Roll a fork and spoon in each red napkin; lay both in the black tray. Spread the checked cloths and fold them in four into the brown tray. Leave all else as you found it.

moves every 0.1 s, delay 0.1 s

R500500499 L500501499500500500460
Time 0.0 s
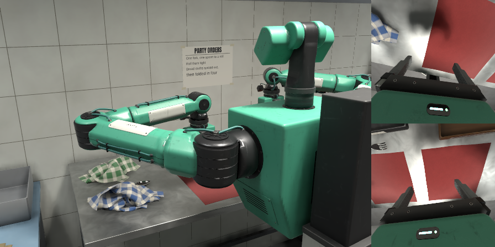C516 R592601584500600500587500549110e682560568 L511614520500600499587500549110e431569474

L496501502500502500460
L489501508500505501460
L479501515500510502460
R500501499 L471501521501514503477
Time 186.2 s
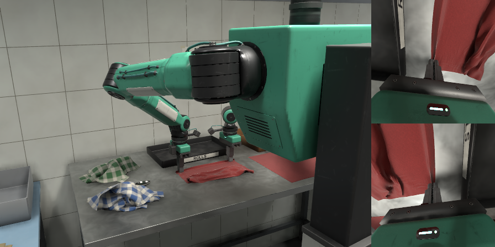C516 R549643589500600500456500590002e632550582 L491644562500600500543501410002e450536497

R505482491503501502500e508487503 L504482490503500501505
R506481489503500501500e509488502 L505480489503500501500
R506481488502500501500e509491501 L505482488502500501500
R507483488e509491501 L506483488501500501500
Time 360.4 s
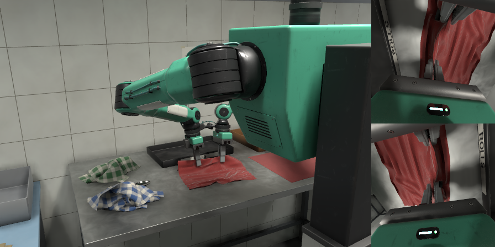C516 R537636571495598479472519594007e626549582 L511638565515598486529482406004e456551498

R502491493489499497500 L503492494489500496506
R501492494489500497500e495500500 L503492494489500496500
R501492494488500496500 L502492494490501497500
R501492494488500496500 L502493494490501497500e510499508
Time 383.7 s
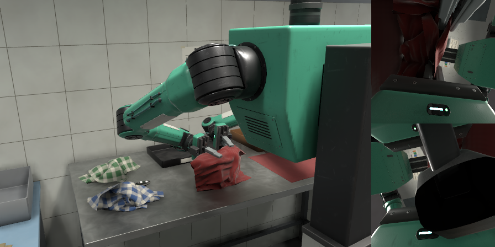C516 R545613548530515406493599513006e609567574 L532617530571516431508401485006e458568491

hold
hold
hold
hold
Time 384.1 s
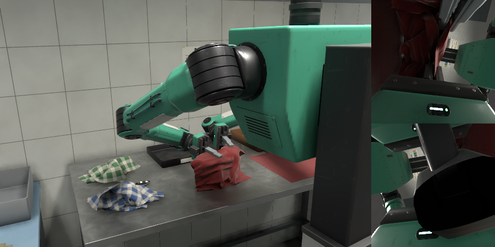C516 R545613548530515406493599513006e609567574 L532617530571517432508402485005e457568491

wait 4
R500502499501501499534
hold
hold
R501502499501500500500 L500500499501501499497
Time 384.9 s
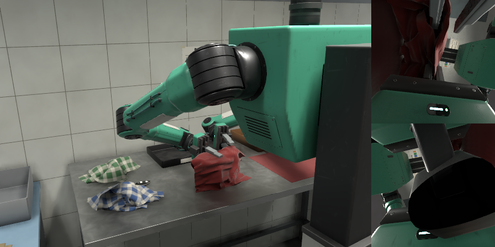C516 R545613548530514406494599513038e609567574 L532617530571517432508402485007e457568491

hold
hold
R501502500501501500500
R499501503502504501500
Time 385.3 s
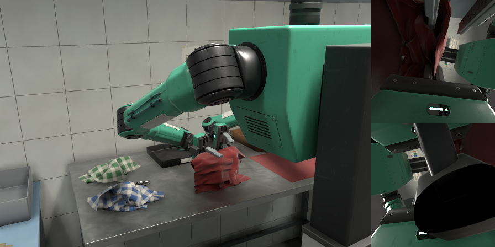C516 R545613548530515406493599513040e609567574 L532617530570517431509402485006e458568491

R498501507502507502500
R497500510501510502500
R496500512500511501500
R495500514501510501500e506496503
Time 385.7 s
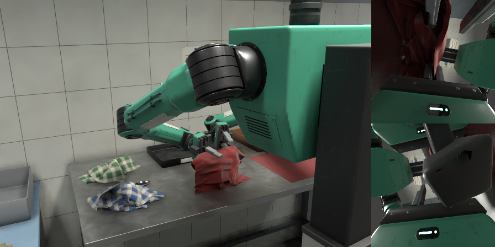C516 R543613551520516403492599515039e612567575 L532617530571517431509402485006e458568491

R495500514501508501500
R497500510
hold
R502502503
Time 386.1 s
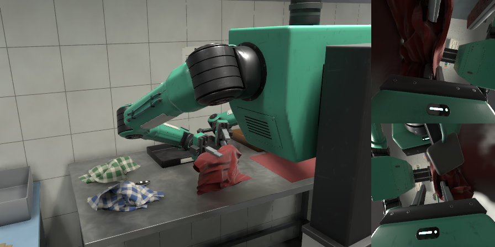C516 R541612555509515402492599515039e614567575 L532617531571517432509402485006e458568492

hold
hold
hold
hold
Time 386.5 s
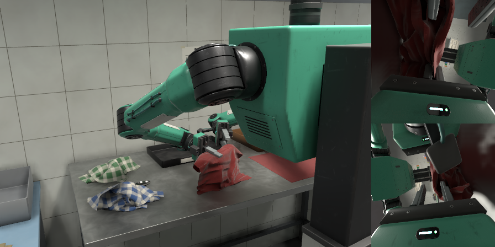C516 R541612556509515402492599515040e614567575 L532617530571516431508402485006e458568492

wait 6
R501502501
R498502499
R496503498
R494504497
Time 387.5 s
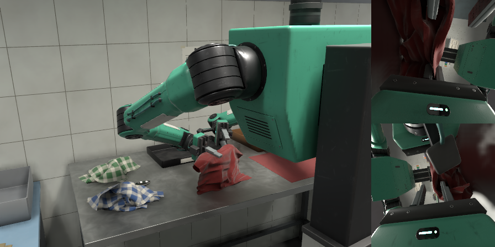C516 R541612556509516402493599515040e614567575 L532617530571516431508401485006e458568491

R493505497
R492505501
R492503505
R492502510
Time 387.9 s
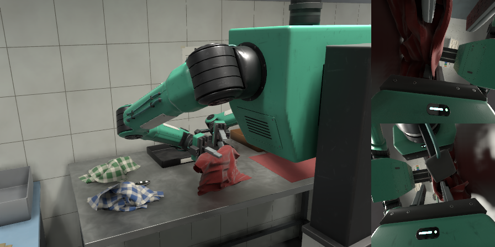C516 R538613556510516402493599515039e610567574 L531617530571516431509401485006e458568491

R494501513
R497501510
hold
hold
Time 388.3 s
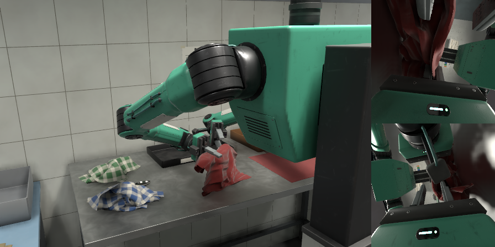C516 R536613560509515402493599514039e605567573 L531617531571516432509401486006e458568491

hold
hold
hold
hold
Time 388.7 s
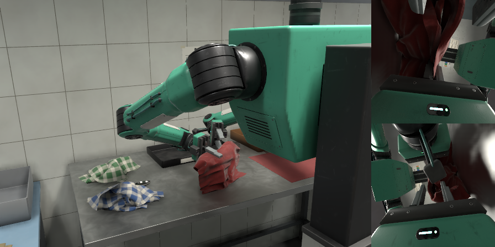C516 R536613560509516402493599515040e605567573 L532617530571516431508402484005e458568491

hold
hold
hold
hold
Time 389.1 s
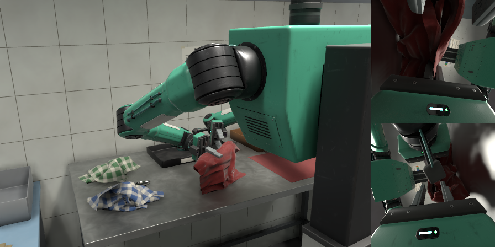C516 R536613560509516402493598516040e605567573 L532617530571517431507402484005e458568491

hold
hold
hold
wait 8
R500499499504493501530e487489501 L500500499500502500500
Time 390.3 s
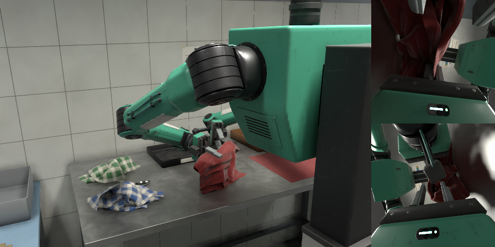C516 R536613560509516402493598516040e605567573 L532617530571517431508402484005e458568491

R501497499507485503500e474474504 L499500499500504500500
R500495499509482503500e468463505 L499500498501504500500
R501496500510483503500e472463504 L499501498501504500500
R503495498510489505500e492469506 L500500498500505500500
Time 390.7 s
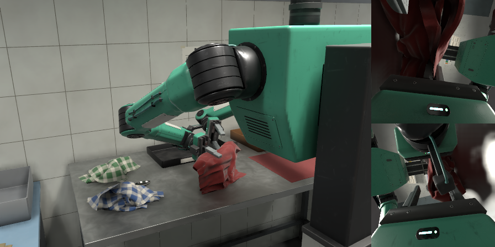C516 R535612560528527408485596524070e597558575 L531617530567517428507402483005e459568493

R505495495511495507500e510474511 L500501498500505500500
R507493494516499510500e526470516 L500501498500505500500
R505491493520500513500e534465516 L500500498500505500500
R505489493522500515500e534463515 L500500498500504500500
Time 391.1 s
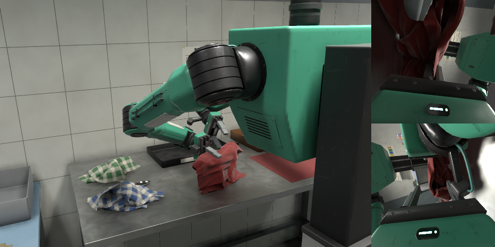C516 R537609559530549418472587542070e599545580 L531617529561516423505402483005e462568495

R506490492523499515500 L500501498501504500500
R506491491523500514500 L499501498500505500500
R506492491522500514500 L499499499500505500500
R507494490522499514500e528469503
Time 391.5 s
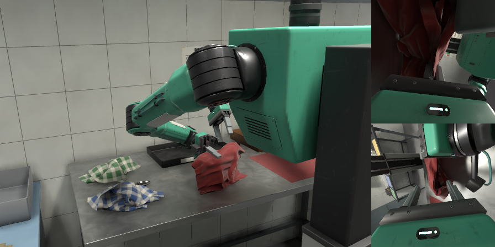C516 R539604556517579441456560567070e614529585 L530617529556516419504402483005e464567497

R507495490522499514500
R507496489522500514500
R508497489522500514500
R509498489522500514500
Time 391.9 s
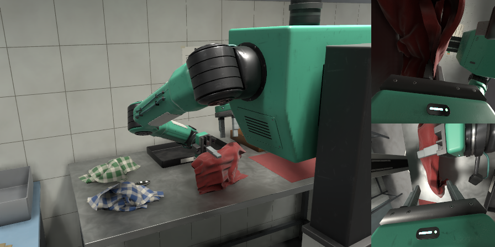C516 R542602551499596471447524581070e626517585 L530617529555517418504402483005e465567498

R509500488522500514500
R508502488523500514500e503486498
R507503489523500514500 L500501499
R507504490523500514500
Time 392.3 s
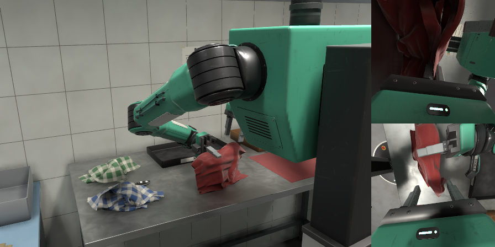C516 R546602546479598504446485582070e631509584 L530617529555517418504402483005e465567498

R507505490523500514500
R506505490522500515500
R505506490522499516500
R504507491521498517500
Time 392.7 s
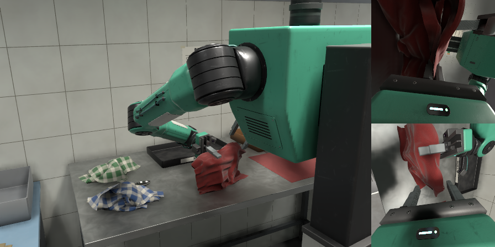C516 R549604542459584535453448571070e627517585 L530617529555517418504402483005e465567498

R503509491521498518500e497562497
R503510492521497518500e509571492
R504510493521497518500e517569487
R504511494521497517500e521562483
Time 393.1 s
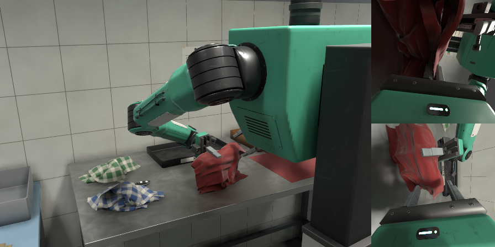C516 R550608538440557556468419549070e626542584 L530617529555517418504402483005e465567498

R503512495522497517500e523555481
R502513496522496517500e523548479
R501513496522496517500e523540480
R500513498522496516500e522535479
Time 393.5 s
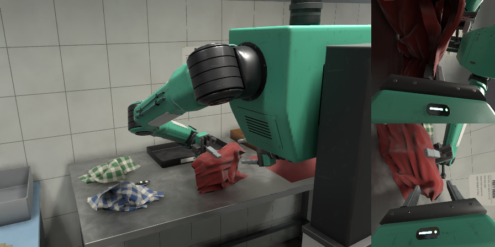C516 R552613537427521565488402518070e635566576 L530617529555517418504402483005e465567498

R500512498521496515500e520530480
R500510498518496512500e517523483
R500507499513497509500e513516487
R500504499507498505500e507508493
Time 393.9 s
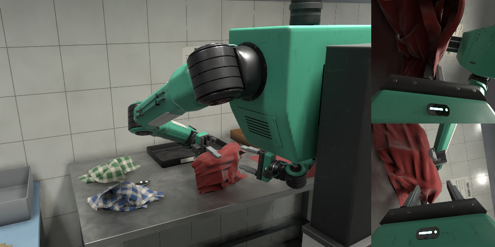C516 R552618536423488563507401489070e643580567 L530617529555517418504402483005e465567498

hold
hold
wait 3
R500500500
hold
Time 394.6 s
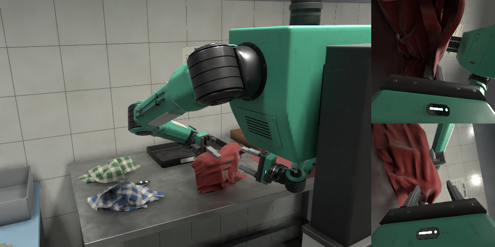C516 R552618536422484561509401486070e645582565 L530617529555517418504402483005e465567498

hold
hold
R498502502
R496503507e506501498
R494503511e512502495
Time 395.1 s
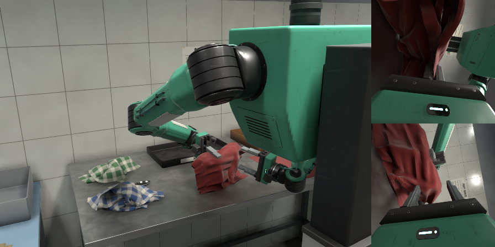C516 R552619537422484561509401486070e645582565 L530617529555517418504402483005e465567498

R492502513e513502495
R489500513e509502496
R486499511e502501499
R485497511
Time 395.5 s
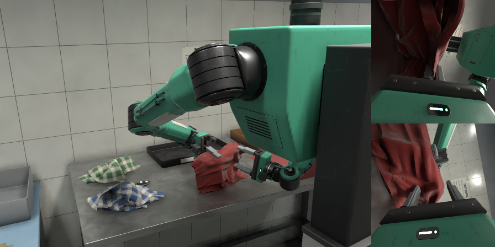C516 R548619543423484561509401486070e650583563 L530617529555517418504402483005e465567498

R485497510
R488498508
R492499505
R496500502
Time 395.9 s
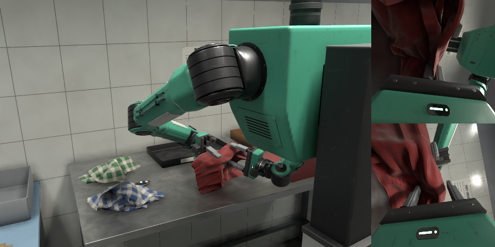C516 R542618548423484561509402485070e647582564 L530617529555517418504402483005e465567498

hold
hold
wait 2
R498498501500500500495
R495497503
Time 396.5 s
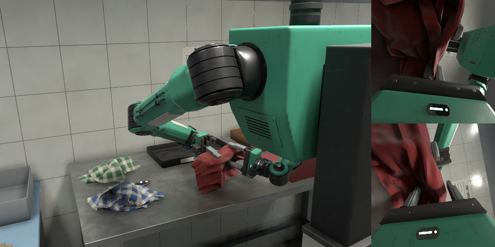C516 R541618548422484561509401486070e647582565 L530617529555517418504402483005e465567498

R494496504500500500495
R494496503
R495496503500500500495
R495497503
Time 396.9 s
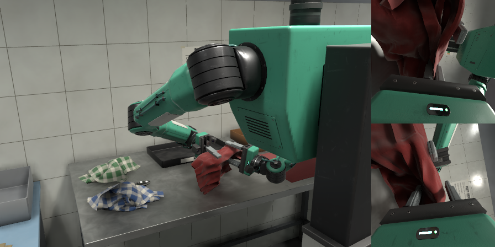C516 R538616550422484561509401486057e646581566 L530617529555517418504402483005e465567498

R497498501501500500495e496497503
hold
R500501499500500500495
hold
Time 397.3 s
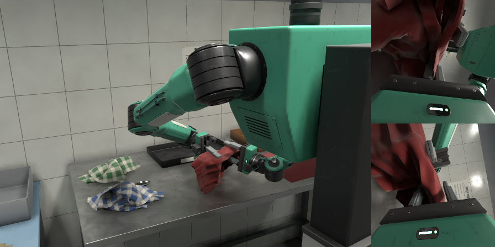C516 R537615551423484561509402485047e645580566 L530617529555517418504402483005e465567498

R500500499500500500495
hold
R501501499
R501501499500500500495
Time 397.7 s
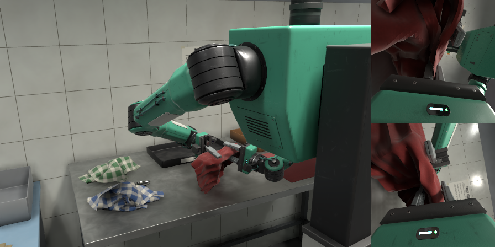C516 R537615551423484561509402485042e645580566 L530617529555517418504402483005e465567498

hold
R500501499500500500495
hold
R500502499500500500495
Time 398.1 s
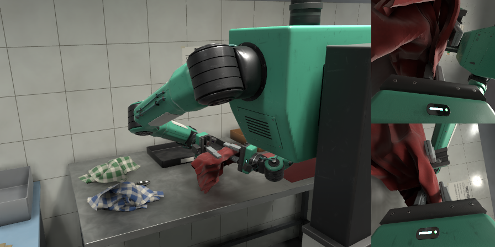C516 R537615551423484561509402485033e645580566 L530617529555517418505402483005e465567498

hold
R501501499500500500495
hold
hold
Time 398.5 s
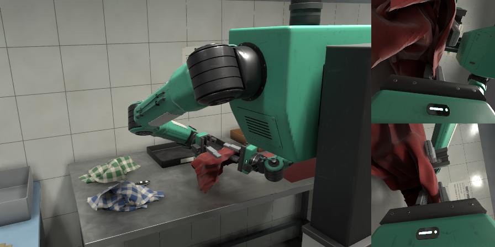C516 R537615551423484561509402485027e645580566 L530617529555516418505401484005e465567498

hold
R500502499500500500495
hold
hold
hold
